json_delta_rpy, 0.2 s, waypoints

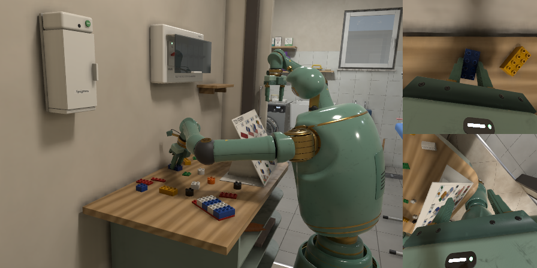R 432 -270 1140, 0 1 -100, -49 -87 0, 77. L 702 207 840, 41 -3 -91, -8 -100 0, 31. Base. Camera -188 1291 1276, 56 -81 -20, -82 -57 2

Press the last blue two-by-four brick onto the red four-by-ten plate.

{"right": {"position": {"x": -0.2, "y": 0.1, "z": 0.1}, "rotation": {"roll": 0.1, "pitch": 0.1, "yaw": -0.1}}, "left": {"position": {"x": -0.1, "y": 0.1, "z": 0.0}, "rotation": {"roll": 0.0, "pitch": -0.1, "yaw": 0.0}, "grip": 0.00}, "base": {"forward": 0.0, "left": -0.1, "turn_left": 0.0}}
